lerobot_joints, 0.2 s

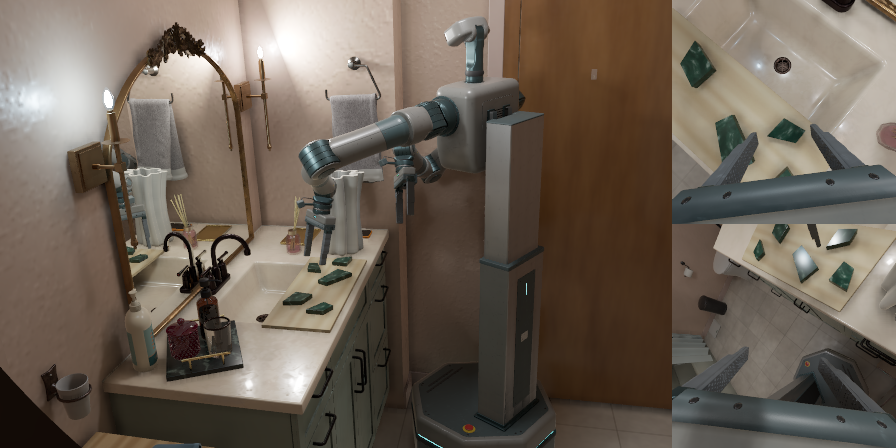R joints 44 -10 -83 120 -120 90 60, 169 252 185, -35 41 -84, 75 -42 -52, 128. L joints 60 83 -99 124 -129 71 134, 365 526 63, 4 24 -97, 99 -17 0, 96. Torso joints 924. Base. Camera -1256 1882 958, 70 -63 -34, -69 -72 -6
{"right_j1.pos": 44.0, "right_j2.pos": -9.7, "right_j3.pos": -83.2, "right_j4.pos": 119.9, "right_j5.pos": -119.6, "right_j6.pos": 90.0, "right_j7.pos": 60.3, "right_grip.pos": 100, "left_j1.pos": 59.7, "left_j2.pos": 82.7, "left_j3.pos": -98.8, "left_j4.pos": 124.4, "left_j5.pos": -129.5, "left_j6.pos": 70.6, "left_j7.pos": 134.3, "left_grip.pos": 75, "t1.pos": 924.2, "forward.pos": 0.0, "left.pos": 0.0, "turn_left.pos": 0.0}

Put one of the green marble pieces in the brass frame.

{"right_j1.pos": 44.0, "right_j2.pos": -9.7, "right_j3.pos": -83.3, "right_j4.pos": 119.9, "right_j5.pos": -119.6, "right_j6.pos": 90.0, "right_j7.pos": 60.3, "right_grip.pos": 100, "left_j1.pos": 58.5, "left_j2.pos": 81.5, "left_j3.pos": -99.6, "left_j4.pos": 123.1, "left_j5.pos": -130.9, "left_j6.pos": 69.1, "left_j7.pos": 135.3, "left_grip.pos": 75, "t1.pos": 924.2, "forward.pos": -0.1, "left.pos": 0.0, "turn_left.pos": 0.0}
